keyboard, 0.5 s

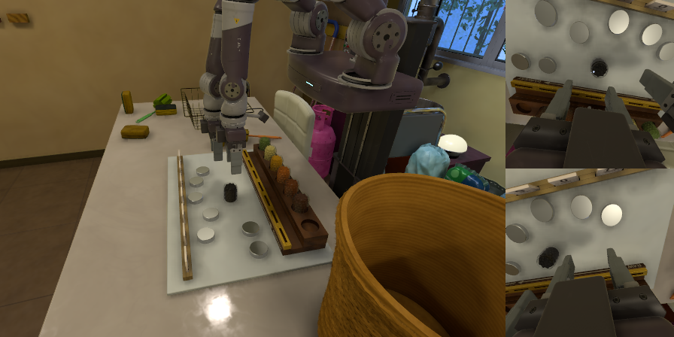R -105 458 814, 1 100 -1, -24 1 97, 59. L -40 423 687, 1 100 0, -24 0 97, 59. Base. Camera 582, 2 54 84, 100 -3 0

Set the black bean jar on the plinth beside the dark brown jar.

R> a53 f63 w42 L> a9 f61 w20
